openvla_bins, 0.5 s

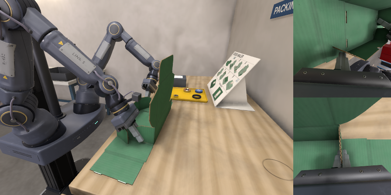R -23 149 517, 52 84 18, -30 37 -88, 2. L -5 26 783, -26 93 -25, -41 -34 -84, 0. Base. Camera 359, -2 -92 -38

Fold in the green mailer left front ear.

128 128 128 128 128 128 0 115 151 74 119 94 131 0 128 128 128
